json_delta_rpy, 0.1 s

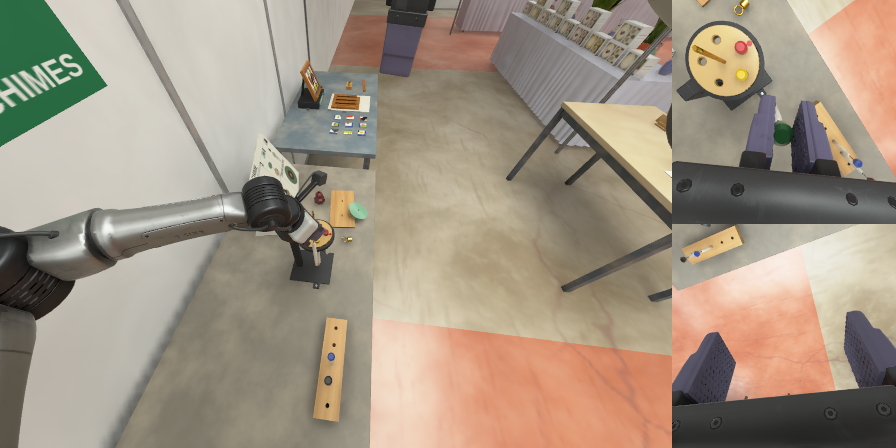R 606 -132 738, 1 5 -100, 94 -35 -1, 94. L 555 14 403, 28 -42 -86, -84 -55 0, 17. Base. Camera 234 -7 840, 60 -6 -79, -9 -100 0

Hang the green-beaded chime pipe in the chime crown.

{"left": {"position": {"x": 17.7, "y": 5.9, "z": 12.4}, "rotation": {"roll": -0.1, "pitch": 0.3, "yaw": -0.6}, "grip": 0.09}}
